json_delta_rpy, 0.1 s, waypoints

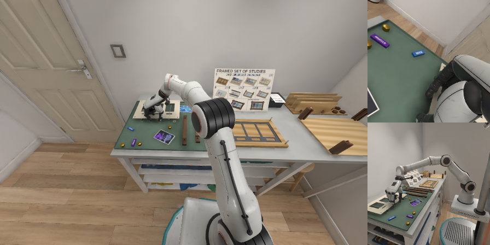R 597 454 27, -1 -1 -100, -11 99 -1, 22, tips 22 36 177, 21 97 178, 9 62 105, -14 57 94, -30 56 85. Base. Camera 22 170 609, 70 10 -71, 15 -99 0

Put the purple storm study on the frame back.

{"arm": {"position": {"x": 29.5, "y": 3.8, "z": -0.3}, "rotation": {"roll": 0.2, "pitch": -0.3, "yaw": -0.1}, "thumb": {"thumb_x": -0.9, "thumb_y": -0.6, "thumb_z": 0.7}, "index": {"index_x": -0.4, "index_y": 0.5, "index_z": 0.0}, "middle": {"middle_x": -0.2, "middle_y": 0.0, "middle_z": 0.7}, "ring": {"ring_x": -0.1, "ring_y": 0.0, "ring_z": 0.0}, "little": {"little_x": 0.0, "little_y": -0.1, "little_z": 0.4}}}
